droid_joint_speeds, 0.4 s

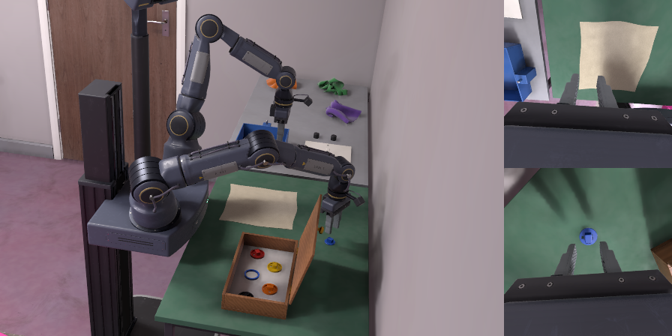R joints -24 81 1 40 -21 69 63, 612 67 843, 0 0 -100, -50 -87 0, 37. L joints -11 8 -24 108 -19 62 -4, 383 331 1030, 0 0 -100, 0 -100 0, 28. Torso joints 534. Base. Camera 558 -1640 1968, -12 87 -48, 98 17 7

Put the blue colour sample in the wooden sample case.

[0.05, 0.12, -0.02, -0.01, 0.01, -0.13, 0.02, 0.66, 0.00, 0.00, 0.00, 0.00, 0.00, 0.00, 0.00, 0.74, 0.000, 0.000, 0.000, 0.000]
